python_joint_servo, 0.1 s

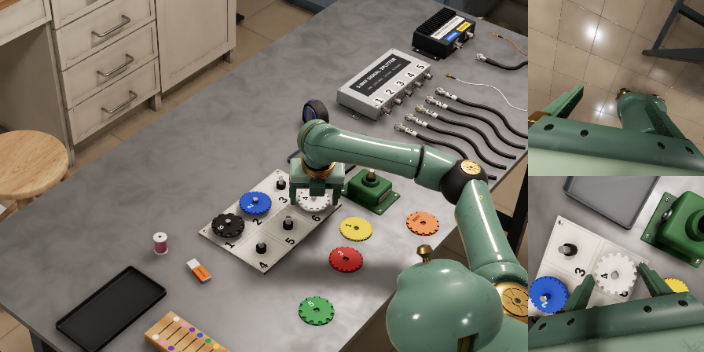R joints 124 61 -92 82 119 -118 119, 641 -468 830, 12 -22 -97, -87 -50 1, 80. L joints 88 82 -56 137 136 -122 96, 421 332 781, 0 0 -100, 0 -100 0, 110. Torso joints 87. Camera 58 810 2121, 36 -66 -66, -87 -50 2
right.servo_j([2.167, 1.058, -1.609, 1.431, 2.076, -2.052, 2.085])
right.gripper.move(0.080)
left.servo_j([1.538, 1.432, -0.979, 2.396, 2.369, -2.122, 1.680])
left.gripper.move(0.110)
torso.move(0.087)

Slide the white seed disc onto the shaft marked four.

right.servo_j([2.159, 1.067, -1.605, 1.441, 2.064, -2.034, 2.080])
right.gripper.move(0.059)
left.servo_j([1.539, 1.431, -0.980, 2.396, 2.370, -2.123, 1.682])
